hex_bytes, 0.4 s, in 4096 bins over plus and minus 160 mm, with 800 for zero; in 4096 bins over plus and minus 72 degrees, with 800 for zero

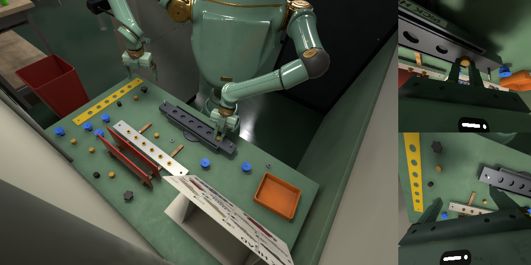R -244 592 726, 0 100 0, 99 0 -16, 110. L 102 731 498, -17 90 -41, 92 0 -40, 20. Base. Camera 1657, 2 81 58, 100 -2 0

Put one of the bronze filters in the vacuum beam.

7FB7FD8008008008005B380080A801800800800A9C800800800
